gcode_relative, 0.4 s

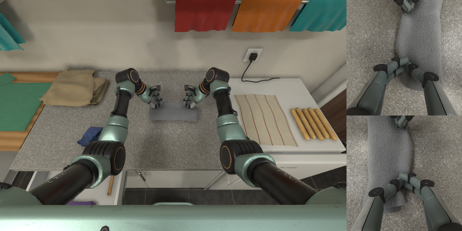R 626 -69 191, 13 45 -88, 99 0 15, 0, tips 0 -7 146, 12 -2 146, -12 8 148. L 626 75 191, 15 -46 -88, -99 0 -17, 0, tips 0 6 146, 12 1 146, -12 -8 149. Base. Head 0 56. Camera 127 0 830, 55 0 -83, 0 -100 0

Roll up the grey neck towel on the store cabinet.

T1 G91 G1 X-4.4 Y0.9 Z15.0 A1.0 B-1.7 C0.0 S0.0
T2 G91 G1 X-4.2 Y-0.4 Z14.4 A-0.7 B-1.5 C-0.4 S0.0
